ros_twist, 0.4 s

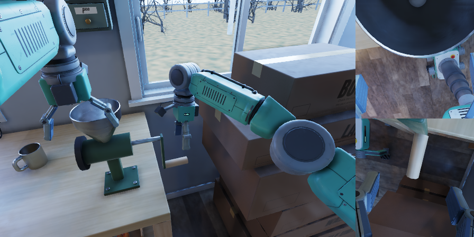R 628 -27 1049, -13 11 -99, 99 -5 -13, 85. L 544 230 1211, 0 0 -100, 0 -100 0, 116. Camera 156 132 1456, 80 -25 -54, -31 -95 -3

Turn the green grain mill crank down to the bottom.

right_twist: {linear: {x: 0.001, y: 0.001, z: 0.005}, angular: {x: 0.00, y: 0.00, z: 0.00}}
right_gripper: {position: 0.085}
left_twist: {linear: {x: 0.000, y: 0.001, z: 0.000}, angular: {x: 0.00, y: 0.00, z: 0.00}}
left_gripper: {position: 0.116}
